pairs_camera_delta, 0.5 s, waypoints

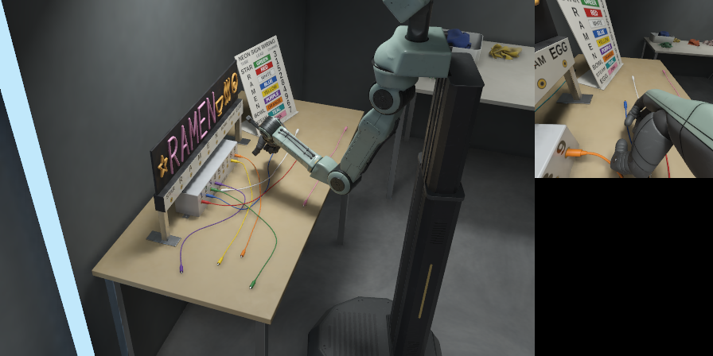R -27 -109 2494, -44 60 67, 61 -35 71, 17, tips 22 31 129, 23 81 131, 8 52 90, -14 48 79. Base. Camera 2305, 0 -81 -59

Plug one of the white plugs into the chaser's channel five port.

position x=+65 y=-46 z=+77 rotation rx=+3.1 ry=+8.3 rz=+3.7 grip=-1 thumb thumb_x=-1 thumb_y=+0 thumb_z=+0 index index_x=+0 index_y=+0 index_z=+0 middle middle_x=+0 middle_y=+0 middle_z=+0 ring ring_x=+0 ring_y=+0 ring_z=+0
